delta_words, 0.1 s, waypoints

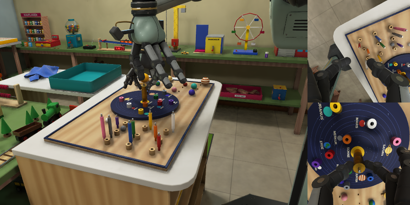R -51 340 960, -5 100 2, -92 -5 39, 17, tips 0 -18 144, 23 78 145, 0 16 146, -23 78 145. L -22 181 585, 0 100 1, -65 0 76, 30, tips 0 25 145, 23 -101 131, 0 -23 147, -23 -101 131. Base. Camera 435, -1 40 92, 100 3 0

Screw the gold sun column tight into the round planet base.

R up 1 ccw 1 close 15t500505498i500500500m500493498r500500500 L right 0 tipaway 0 open 1t500500500i500498498m500500500r500498498 B499500500
